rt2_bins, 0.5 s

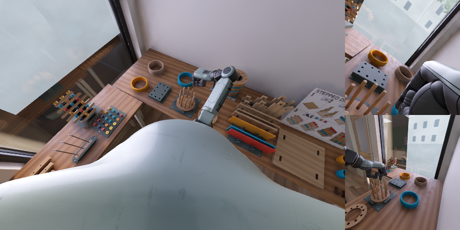R 675 -97 1032, 14 20 -97, 56 80 24, 0, tips 27 53 97, 23 58 149, 7 52 90, -14 49 80. Base. Head 5 64. Camera 92 6 1712, 43 4 -90, 9 -100 0

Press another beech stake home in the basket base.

0 128 129 95 128 128 128 255 128 128 128 128 128 128 128 128 128 128 128 128 128 128 128 128 128
